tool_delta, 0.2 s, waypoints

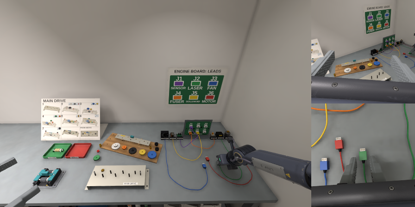R 371 643 469, -3 88 48, 100 1 4, 25. L -333 310 187, 50 7 86, 85 17 -50, 110. Base. Camera 682, 0 49 87, 100 0 0

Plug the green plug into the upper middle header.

R496501523500500500500 L500500500 B500500500
